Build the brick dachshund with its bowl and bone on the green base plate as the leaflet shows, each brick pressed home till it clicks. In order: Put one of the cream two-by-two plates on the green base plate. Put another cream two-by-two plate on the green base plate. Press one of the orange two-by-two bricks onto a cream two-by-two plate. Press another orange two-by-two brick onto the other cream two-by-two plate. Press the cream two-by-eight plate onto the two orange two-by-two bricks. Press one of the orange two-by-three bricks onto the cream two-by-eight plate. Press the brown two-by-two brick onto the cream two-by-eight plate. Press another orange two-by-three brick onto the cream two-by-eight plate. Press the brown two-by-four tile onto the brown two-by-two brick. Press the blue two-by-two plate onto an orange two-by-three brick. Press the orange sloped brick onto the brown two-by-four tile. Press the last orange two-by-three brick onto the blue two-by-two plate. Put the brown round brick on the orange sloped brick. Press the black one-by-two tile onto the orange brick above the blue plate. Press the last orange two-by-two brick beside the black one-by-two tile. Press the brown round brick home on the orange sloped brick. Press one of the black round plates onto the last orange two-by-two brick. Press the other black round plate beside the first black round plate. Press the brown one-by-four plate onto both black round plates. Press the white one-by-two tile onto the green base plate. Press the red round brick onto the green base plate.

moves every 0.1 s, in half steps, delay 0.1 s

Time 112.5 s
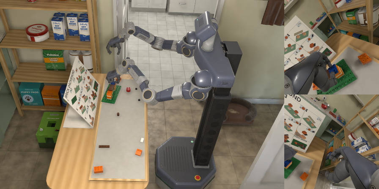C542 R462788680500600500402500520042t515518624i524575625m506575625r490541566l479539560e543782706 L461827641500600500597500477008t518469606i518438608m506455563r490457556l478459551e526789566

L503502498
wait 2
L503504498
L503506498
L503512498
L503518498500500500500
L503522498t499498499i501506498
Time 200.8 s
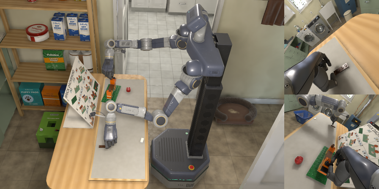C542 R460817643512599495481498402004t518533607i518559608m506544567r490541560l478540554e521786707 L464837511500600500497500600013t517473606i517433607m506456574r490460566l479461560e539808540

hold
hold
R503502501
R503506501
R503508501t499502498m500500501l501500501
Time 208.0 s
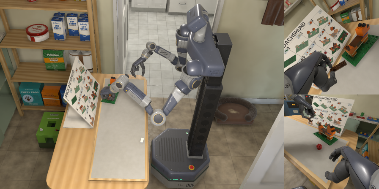C542 R507830670511587453402500478042t515518624i524575625m506575625r490540566l478539559e592828705 L458818590500600499586499448004t518467607i519441608m507455565r490457557l478458552e536807542

L495488574501562502500
L496488576501562502500
L496488578500562500500
L495488584500562500500
L496486588501562502500
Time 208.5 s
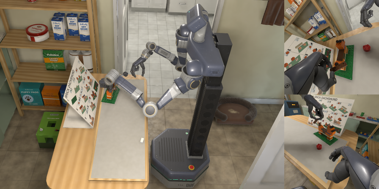C542 R507830670511587453402500478042t515518624i524575625m506575625r490540566l478539559e592828705 L456816611500600499543499410004t517467607i518441609m507455565r490457557l478458552e524797550

L495486591501560502500
L495488591500554500500
L497492583500544500500
L497498566501534502500
L499512537501522502500
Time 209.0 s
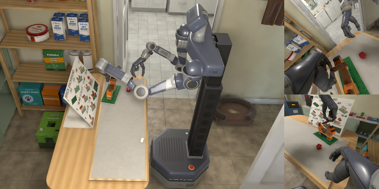C542 R507830670511587453402500478042t515518624i524575625m506575625r490540566l478539559e592828705 L455813635501600499492499400004t517467607i518441609m507455565r490457557l478458552e512781572

L500522514500510500500
L501518502
hold
hold
hold
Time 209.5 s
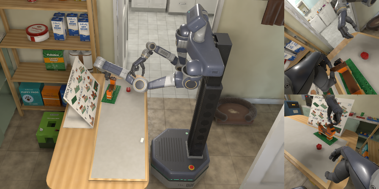C542 R507830670511587452402500478042t515518624i524575625m506575625r490540566l478539559e592828705 L454816641500600500481500402004t517467607i518441609m507455565r490457557l478458552e511778580

hold
hold
R502500496 L504498495
hold
L504500495
hold
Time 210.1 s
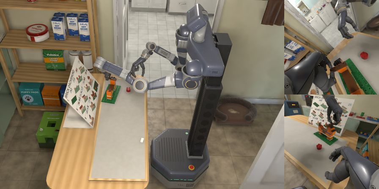C542 R507831670511587452402500478042t515518624i524575625m506575625r490540566l478539559e592828705 L454816640500600500482500402004t517467607i518441609m507455565r490457557l478458552e511778579

hold
hold
L503498501499494496500
L503498501499490491500
L503498501500492493500
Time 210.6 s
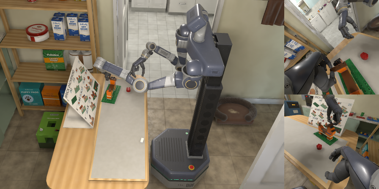C542 R507830670511587452402500478042t515518624i524575625m506575625r490540566l478539559e592828705 L454816640503600499484500401004t517467607i518441609m507455565r490457557l478458552e511778579

hold
L504502499501498497500
R503498498 L504504499
L503504498500500500500
hold
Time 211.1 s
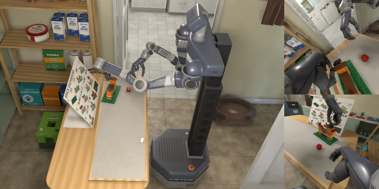C542 R507830670511587452402500478042t515518624i524575625m506575625r490540566l478539559e592828705 L455817641506600499487500401004t517467607i518441609m507455565r490457557l478458552e511778580

hold
hold
L502496499
L502494499
L504496499502502506500
L506498498504504509500
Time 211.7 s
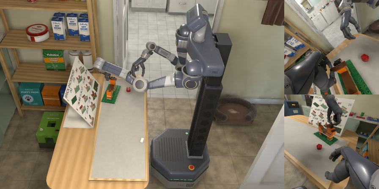C542 R507830670511587452402500478042t515518624i524575625m506575625r490540566l478539559e592828705 L454817641506600499487500401004t517467607i518441609m507455565r490457557l478458552e511777580

L506502498
L503502498501502502500
hold
R502500499 L502500499
hold
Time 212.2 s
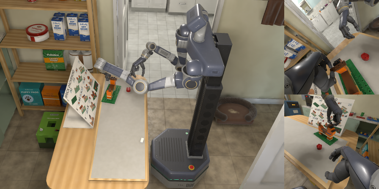C542 R507830670511587452402500478042t515518624i524575625m506575625r490540566l478539559e592828705 L455817641502600501485501401004t517467607i518441609m507455565r490457557l478458552e512780578

hold
Lt501498498i501504498
Lt500499499i500501499
Lt500501500i500499500
Lt500503501i500498500
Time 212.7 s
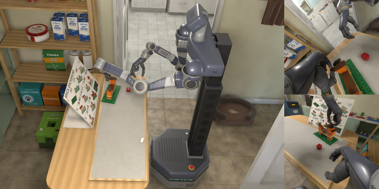C542 R507830670511587452402500478042t515518624i524575625m506575625r490540566l478539559e592828705 L455817641502600501485501401004t517467607i518441609m507455565r490457557l478458552e512780578

Lt500504501i500497500
Lt500501500i499496500m500501503r500501502l500501502
Li499498499m500501505r500502504l500502504
L503498498i500499499m500501507r500501504l500500503
L503494498m500500506r500500504l501501504
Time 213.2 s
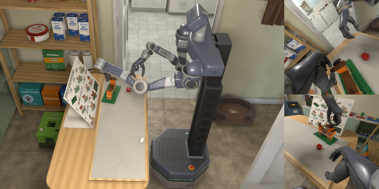C542 R507830670511587452402500478042t515518624i524575625m506575625r490540566l478539559e592828705 L455817641502600501485501401008t517470607i518437608m507456568r490459559l478460554e512780578

L506488498r500499503l501501503
L509480499r500500502l501501503e499492491
L508486497i500501500m500500501r500500502
L505494497
Lr500501501l500500501
